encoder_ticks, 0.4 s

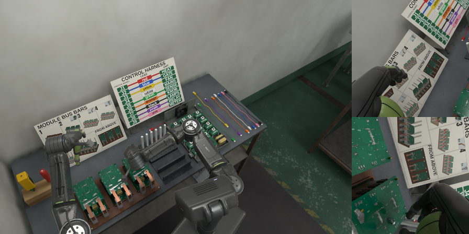R joints 93 26 -96 102 50 -101 62, 520 -143 144, -4 -52 -85, 100 3 -6, 8, tips 15 30 124, 15 63 125, 6 43 74, -9 41 65, -22 39 59. L joints 116 18 -94 51 114 -73 -11, 618 76 381, -1 0 -100, -70 71 0, 96, tips 15 22 118, 21 -115 119, 4 -115 120, -13 -116 116, -28 -113 96. Torso joints 402. Base. Camera -29 294 1339, 37 -51 -78, -77 -64 5
3106,2339,952,3213,2622,904,2749,8,15,30,124,15,63,125,6,43,74,-9,41,65,-22,39,59,3373,2258,981,2628,3347,1218,1925,96,15,22,118,21,-115,119,4,-115,120,-13,-116,116,-28,-113,96,402,0,0,2048

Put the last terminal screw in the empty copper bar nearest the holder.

3087,2456,1020,3302,2620,992,2838,8,15,30,124,15,63,125,6,44,75,-9,41,66,-21,40,59,3371,2260,980,2631,3346,1220,1925,96,15,22,118,20,-115,119,4,-115,121,-13,-116,116,-28,-113,96,404,0,0,2048
